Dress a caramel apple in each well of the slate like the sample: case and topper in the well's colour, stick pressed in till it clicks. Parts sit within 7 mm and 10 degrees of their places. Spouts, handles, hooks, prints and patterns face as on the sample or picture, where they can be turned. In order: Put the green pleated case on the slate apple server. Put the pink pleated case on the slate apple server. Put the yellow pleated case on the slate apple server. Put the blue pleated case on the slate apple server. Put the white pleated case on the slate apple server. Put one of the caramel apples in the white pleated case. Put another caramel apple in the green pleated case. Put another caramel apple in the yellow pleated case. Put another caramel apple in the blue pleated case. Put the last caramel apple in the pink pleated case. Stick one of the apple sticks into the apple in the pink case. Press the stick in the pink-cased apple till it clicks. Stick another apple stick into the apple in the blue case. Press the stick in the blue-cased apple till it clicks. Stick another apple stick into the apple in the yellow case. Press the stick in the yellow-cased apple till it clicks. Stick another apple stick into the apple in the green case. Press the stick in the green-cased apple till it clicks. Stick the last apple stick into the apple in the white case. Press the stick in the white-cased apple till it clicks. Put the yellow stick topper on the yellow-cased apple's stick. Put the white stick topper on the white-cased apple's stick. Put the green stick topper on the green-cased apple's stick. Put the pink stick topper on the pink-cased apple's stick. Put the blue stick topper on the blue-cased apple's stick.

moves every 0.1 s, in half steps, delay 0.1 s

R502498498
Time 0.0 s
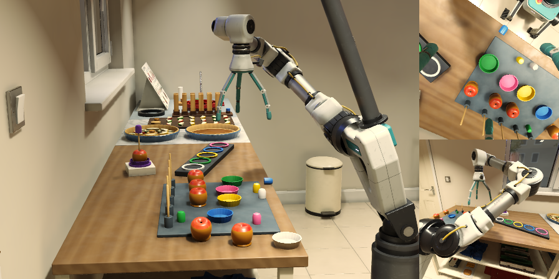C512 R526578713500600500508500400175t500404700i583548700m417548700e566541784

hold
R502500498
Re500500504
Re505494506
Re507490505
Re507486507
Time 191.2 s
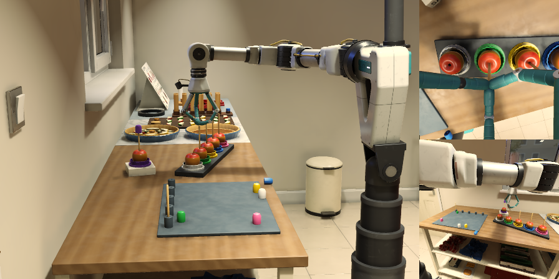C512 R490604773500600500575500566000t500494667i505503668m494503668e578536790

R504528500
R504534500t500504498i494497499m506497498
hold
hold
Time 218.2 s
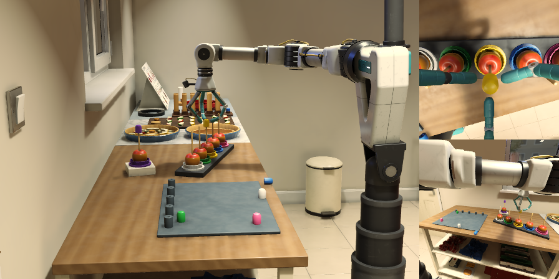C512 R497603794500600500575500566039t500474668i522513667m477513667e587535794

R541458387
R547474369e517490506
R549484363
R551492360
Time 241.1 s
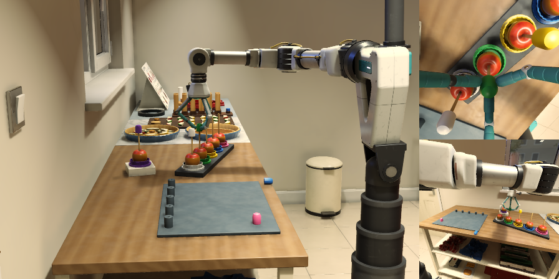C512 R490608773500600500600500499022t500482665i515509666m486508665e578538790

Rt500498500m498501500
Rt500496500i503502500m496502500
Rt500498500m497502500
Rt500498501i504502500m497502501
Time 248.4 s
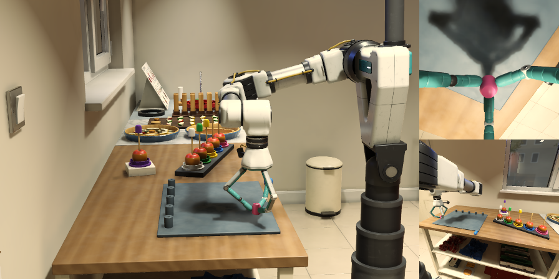C512 R531629617500600500600500499020t500483666i514508666m486508666e525552707

R495374573
R495384593
R493400609
R492412621
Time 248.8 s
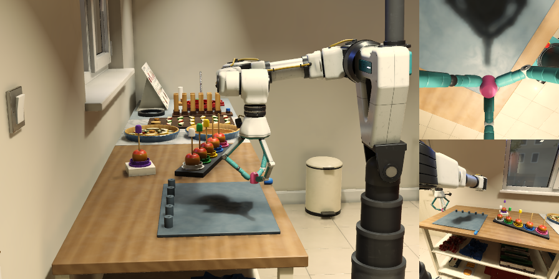C512 R529610628500600499600500499020t500483666i514508666m486508666e525543720

R491424630e531456628
R491430634
R491432636
R491436637
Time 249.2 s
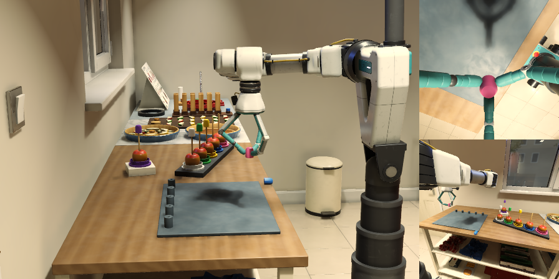C512 R527598649500600499600500499020t500483666i514508666m486508666e530536740

R491438637
R489440638
R490446640
R490452642
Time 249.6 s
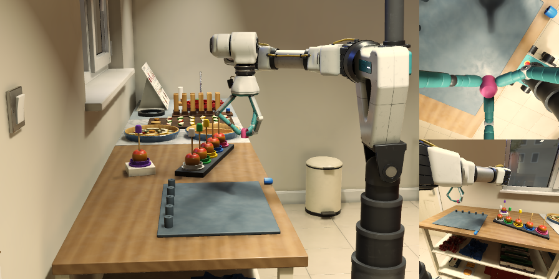C512 R525588671500600499600500499020t500483666i514508666m486508666e541533759

R490464644
R490472646
R490482648
R491488650
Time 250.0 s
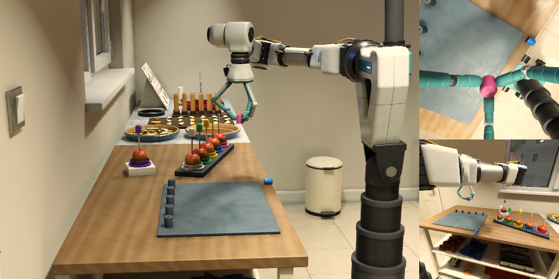C512 R523583693500600499600500499020t500483666i514508666m486508666e556532776

R491494650e619498585
R489496650
R489498650
R489498650
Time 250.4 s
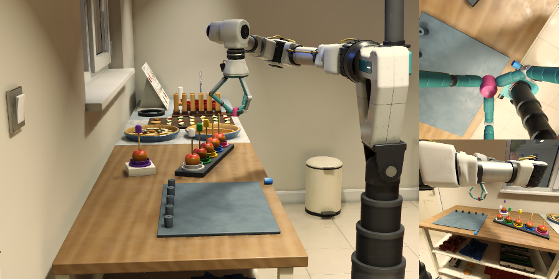C512 R521582717500600499600500499020t500483666i514508666m486508666e574532788

R491498650
R491496650
R491498650
R489498652
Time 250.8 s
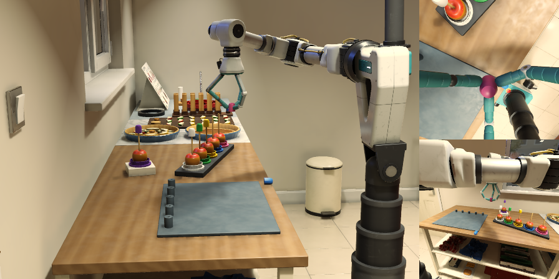C512 R519582741500600499600500499020t500483666i514508666m486508666e588532794

R489498650
R489496650
R491496650
R491498650
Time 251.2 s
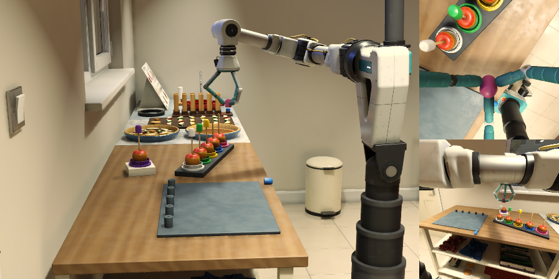C512 R517582765500600499600500499020t500483666i514508666m486508666e597532797

R491498650
R489498652
R489496650
R489498650
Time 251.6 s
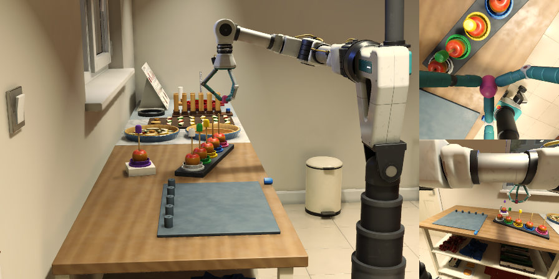C512 R514582788500600499600500499020t500483666i514508666m486508666e601532798

R490502648
R490508648
R490514648
R490522646
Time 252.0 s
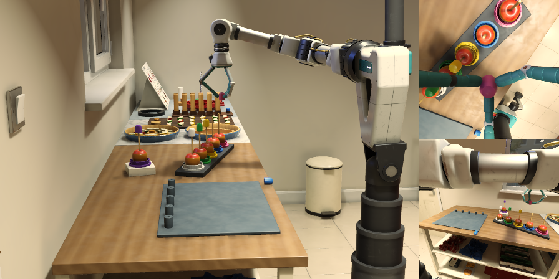C512 R512583812500600499600500499020t500483666i514508666m486508666e597532797

R492528639e440494486
R492534627e434488482
R495536597e442494482
R498536562
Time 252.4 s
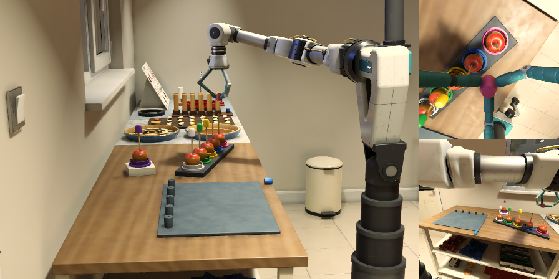C512 R510588834500600498600500499020t500483666i514508666m486508666e589531794

R501526530
hold
R502504502
hold
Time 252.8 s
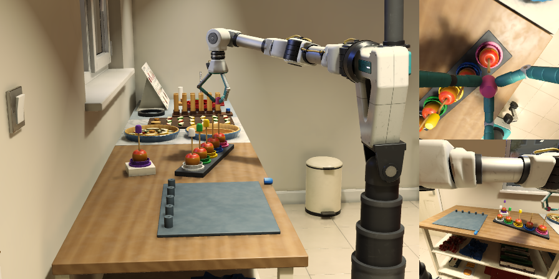C512 R510593840500600499600500499020t500483666i514508666m486508666e587532794

hold
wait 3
R504496496
R503496494
hold
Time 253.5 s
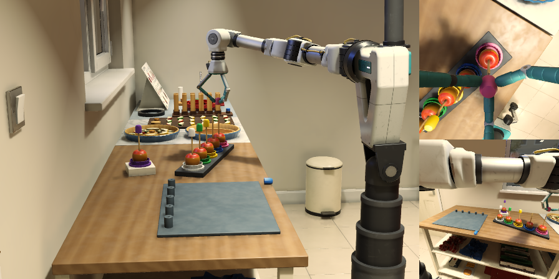C512 R510593840500600500600500499020t500483666i514508666m486508666e587532794

hold
R504496496
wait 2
R504510498t500505498i494496497m507496497
R504526498t500507497i492494496m508495496
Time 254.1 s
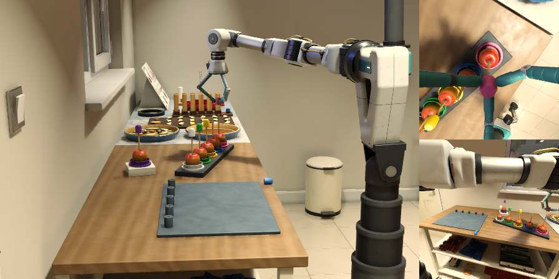C512 R510593840500600500600500499020t500483666i514508666m486508666e587532794

R504542498
R502548498m508495496
R502546496
R504538496i492495495
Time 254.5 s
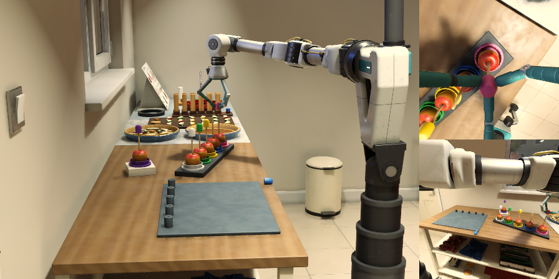C512 R510600840500600500600500499019t500483666i514507667m487507666e588534794

R504534496
R504532496
R502532496
R502532498
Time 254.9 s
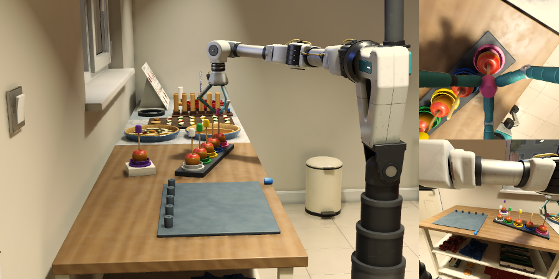C512 R510606840500600500600500499019t500483666i513507666m486507666e588536794

R502524498
hold
hold
hold
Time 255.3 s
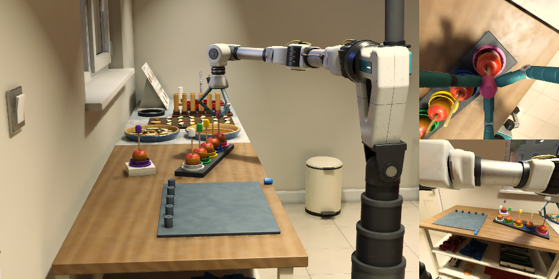C512 R510608840500600500600500499019t500483666i514508666m486507666e588536794

hold
R502500498
R502496498t500505498i494496498m506496498
Rt500502499i498498499m502499499
Rt500499500i501500500m499500500
Rt500499500m499500500
Rt500498500i501501500m499501500
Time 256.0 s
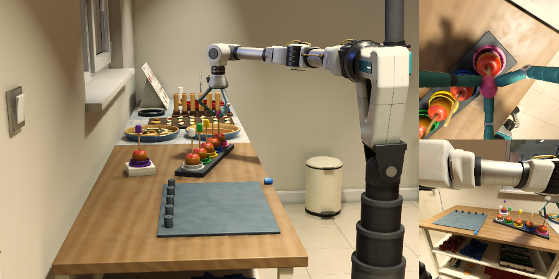C512 R510608840500600500600500499021t500482666i515508666m485508666e588536794

R504496498t500498500i502501500m498501500
Rt500495500i505503500m495503500
Rt500496501i505503501m495503501
Rt500497501
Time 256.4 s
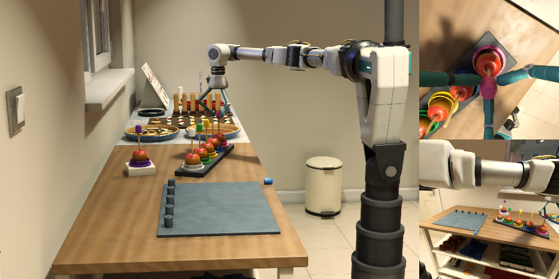C512 R510608840500600500600500499030t500478666i518510666m481510666e588536794

hold
R504494496
R504484496
R503472494
R506452483
